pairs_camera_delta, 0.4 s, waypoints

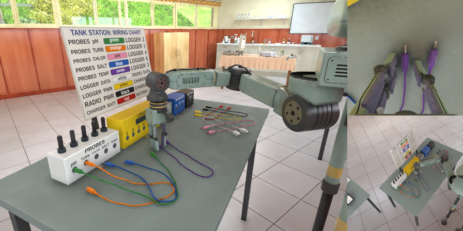R -57 109 922, 1 94 34, 77 -22 60, 30. Base. Camera 436, 0 -94 -34

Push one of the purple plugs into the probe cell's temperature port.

position x=+0 y=+3 z=+1 rotation rx=+0.0 ry=+0.0 rz=+0.1 | base forward=+0 left=+0 turn_left=+0.0
